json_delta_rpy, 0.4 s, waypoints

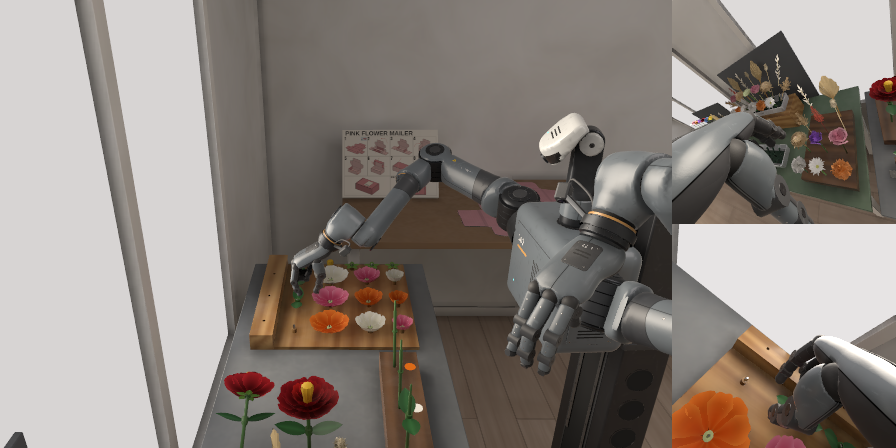R 629 -221 121, -1 -1 -100, 100 -4 0, 15, tips 16 25 124, 25 68 125, 6 44 74, -13 40 67. L 299 478 472, 1 0 -100, -82 -58 -1, 96, tips 17 13 122, 29 -106 123, 6 -107 125, -18 -107 121. Base. Camera 594 1067 910, -3 -91 -42, -100 4 -1

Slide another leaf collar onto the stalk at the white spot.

{"right": {"position": {"x": 34.5, "y": -92.1, "z": -44.6}, "rotation": {"roll": 0.0, "pitch": 0.0, "yaw": 0.5}, "grip": 0.14, "thumb": {"thumb_x": 0.1, "thumb_y": -0.1, "thumb_z": 0.0}, "index": {"index_x": -0.1, "index_y": 0.1, "index_z": 0.0}, "middle": {"middle_x": 0.0, "middle_y": 0.0, "middle_z": 0.1}, "ring": {"ring_x": -0.2, "ring_y": 0.3, "ring_z": -0.4}}, "left": {"position": {"x": 0.1, "y": 0.1, "z": -0.1}}}
